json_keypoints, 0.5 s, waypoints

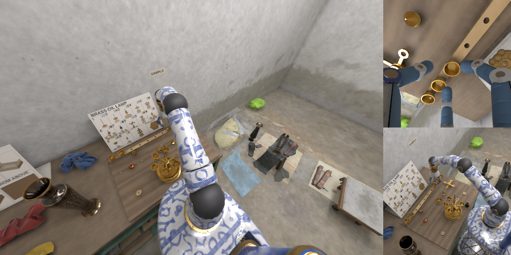R 637 -148 119, -1 0 -100, 100 6 -1, 48, tips 0 -32 146, 27 15 146, -28 16 147. Base. Camera 3 104 826, 53 -40 -75, -60 -80 0
{"arm": {"points": [638.9, -147.9, 239.0, 603.4, -149.7, 119.5, 670.9, -145.9, 118.5], "thumb": [0.0, -31.9, 146.2], "index": [27.2, 15.3, 146.1], "middle": [-28.1, 16.0, 146.9]}, "base": [0.0, 0.0, 0.000]}

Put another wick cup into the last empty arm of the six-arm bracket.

{"arm": {"points": [662.0, -166.3, 224.3, 628.4, -167.9, 104.3, 695.5, -164.2, 104.3], "thumb": [0.0, -31.1, 146.1], "index": [27.2, 15.4, 146.0], "middle": [-28.0, 16.0, 147.0]}}
